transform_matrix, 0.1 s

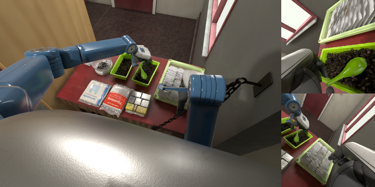R 507 -53 322, 0 0 -100, 100 0 0, 136, tips 21 -15 175, 30 148 177, 6 149 178, -18 150 173, -40 147 146. L 864 256 64, 14 26 -96, -65 75 11, 16, tips 24 -40 155, 24 -94 157, 8 -62 105, -14 -57 93, -30 -56 85. Camera 124 23 896, 51 16 -85, 30 -96 0
right matrix: -0.001 1.000 -0.002 0.507 1.000 0.001 -0.002 -0.053 -0.002 -0.002 -1.000 0.322; gripper: 0.136; thumb: 0.021 -0.015 0.175; index: 0.030 0.148 0.177; middle: 0.006 0.149 0.178; ring: -0.018 0.150 0.173; little: -0.040 0.147 0.146
left matrix: -0.749 -0.648 0.138 0.864 -0.605 0.754 0.257 0.256 -0.270 0.109 -0.957 0.064; gripper: 0.016; thumb: 0.024 -0.040 0.155; index: 0.024 -0.094 0.157; middle: 0.008 -0.062 0.105; ring: -0.014 -0.057 0.093; little: -0.030 -0.056 0.085

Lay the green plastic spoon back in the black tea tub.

right matrix: -0.001 1.000 0.000 0.507 1.000 0.001 -0.001 -0.053 -0.001 0.000 -1.000 0.322
left matrix: -0.749 -0.648 0.137 0.863 -0.605 0.754 0.257 0.256 -0.270 0.110 -0.957 0.084; gripper: 0.030; thumb: 0.022 -0.029 0.159; index: 0.022 -0.104 0.161; middle: 0.008 -0.062 0.106; ring: -0.014 -0.058 0.093; little: -0.030 -0.056 0.084
